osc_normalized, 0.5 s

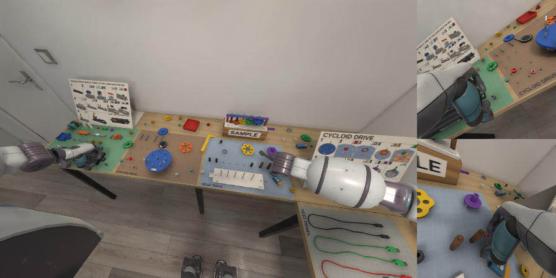R 547 -311 -2, 0 0 -100, 72 -70 0, 9, tips 24 37 133, 26 79 134, 9 54 93. L 416 658 64, 0 1 -100, -100 -1 0, 13, tips 24 -35 133, 26 -82 135, 8 -54 93. Base. Head 9 50. Camera 123 12 710, 64 10 -76, 15 -99 0

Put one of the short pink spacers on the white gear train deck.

[0.006, 0.012, 0.031, 0.000, 0.000, 0.000, 0.97, -0.002, 0.041, 0.003, 0.004, -0.037, 0.000, 0.000, 0.000, 0.000, 0.000, 0.000, 0.000, 0.000, 0.000, 0.000, 0.78, 0.000, 0.000, 0.000, 0.000, 0.000, 0.000, 0.000, 0.000, 0.000, 0.000, 0.000, 0.000, 0.000, 0.000]
